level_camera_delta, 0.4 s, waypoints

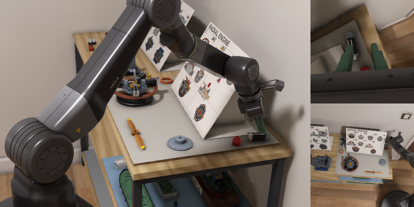R 340 743 1359, 37 90 21, -4 24 -97, 33. Base. Camera 836, 1 44 90, 100 -1 0

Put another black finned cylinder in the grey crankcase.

R512507515502496500500 B500500500
